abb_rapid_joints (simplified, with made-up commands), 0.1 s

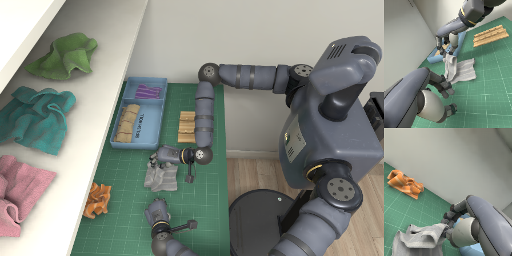R joints 87 13 -120 100 16 -87 121, 598 -29 875, 49 -8 -87, 86 -15 50, 0, tips 15 41 123, 23 56 125, 7 57 125, -10 43 56, -22 42 51. L joints 83 50 -112 87 -24 31 106, 547 149 852, -4 -37 -93, -45 84 -31, 16, tips 15 -31 125, 24 -62 125, 6 -62 125, -10 -40 66, -21 -39 59. Torso joints 677. Base. Camera 427 546 1840, 3 -63 -78, -100 -5 0
T_ROB_R: MoveAbsJ [86.9,12.6,-120.2,100.2,15.9,-87.2,121.3], v10, fine, tool0;
T_ROB_R: g_MoveTo 0.2;
T_ROB_R: Set_thumb [14.8,41.1,122.6];
T_ROB_R: Set_index [23.1,55.6,124.6];
T_ROB_R: Set_middle [6.5,57.0,125.0];
T_ROB_R: Set_ring [-10.0,43.3,55.7];
T_ROB_R: Set_little [-21.9,41.5,50.8];
T_ROB_L: MoveAbsJ [83.1,50.4,-112.2,86.8,-23.6,30.6,105.7], v10, fine, tool0;
T_ROB_L: g_MoveTo 16.5;
T_ROB_L: Set_thumb [15.0,-30.7,124.7];
T_ROB_L: Set_index [23.5,-62.0,125.3];
T_ROB_L: Set_middle [6.1,-62.3,125.2];
T_ROB_L: Set_ring [-9.9,-40.0,65.6];
T_ROB_L: Set_little [-21.5,-39.5,59.3];
Set_torso [676.5];
Set_base [0.0,0.0,0.0];

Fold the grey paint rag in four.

T_ROB_R: MoveAbsJ [86.0,12.5,-120.5,100.8,15.1,-88.2,121.9], v60, fine, tool0;
T_ROB_R: g_MoveTo 0.0;
T_ROB_R: Set_thumb [16.3,48.4,120.2];
T_ROB_R: Set_index [22.3,51.3,122.9];
T_ROB_R: Set_middle [6.1,52.0,122.8];
T_ROB_R: Set_ring [-10.2,43.6,55.5];
T_ROB_R: Set_little [-21.5,41.5,50.8];
T_ROB_L: g_MoveTo 16.8;
T_ROB_L: Set_thumb [15.2,-30.1,124.8];
T_ROB_L: Set_index [23.3,-62.7,125.0];
T_ROB_L: Set_middle [5.8,-62.6,125.3];
T_ROB_L: Set_ring [-9.9,-39.9,65.6];
T_ROB_L: Set_little [-21.3,-39.5,59.3];
Set_base [-0.1,0.0,0.0];
